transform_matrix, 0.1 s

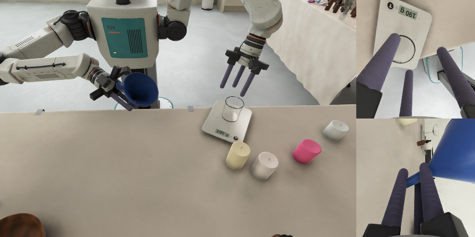R 558 71 158, 60 75 -26, -25 49 84, 26. L 493 439 175, 22 -25 -94, -1 -97 26, 74. Camera 1041 182 603, -68 7 -73, 6 100 3
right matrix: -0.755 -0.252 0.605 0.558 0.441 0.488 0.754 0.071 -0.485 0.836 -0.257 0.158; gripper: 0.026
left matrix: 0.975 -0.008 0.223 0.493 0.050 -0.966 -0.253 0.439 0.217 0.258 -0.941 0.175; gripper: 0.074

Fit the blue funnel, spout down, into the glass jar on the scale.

right matrix: -0.745 -0.264 0.612 0.545 0.456 0.468 0.757 0.120 -0.487 0.843 -0.228 0.157; gripper: 0.016
left matrix: 0.983 -0.005 0.185 0.488 0.068 -0.920 -0.385 0.416 0.172 0.391 -0.904 0.216; gripper: 0.063
